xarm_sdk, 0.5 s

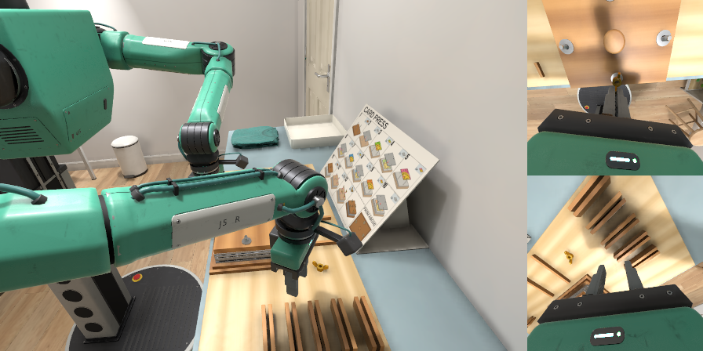R 624 -389 923, 0 0 -100, -50 -86 0, 36. L 441 -146 916, 0 0 -100, -25 -97 0, 2. Base. Camera 576 -731 1360, 0 86 -51, 100 -5 -7
right.set_servo_cartesian([623.8, -389.3, 922.6, -180.0, 0.1, -30.2])
right.set_gripper_position(278)
left.set_servo_cartesian([440.7, -146.2, 915.8, -179.9, -0.1, -14.5])
left.set_gripper_position(18)
base.move(0.0, 0.0, 0.0)

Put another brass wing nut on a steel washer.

right.set_servo_cartesian([624.2, -389.4, 922.4, -179.9, 0.1, -30.2])
left.set_servo_cartesian([441.6, -146.2, 906.7, -179.9, -0.2, -14.5])
left.set_gripper_position(2)
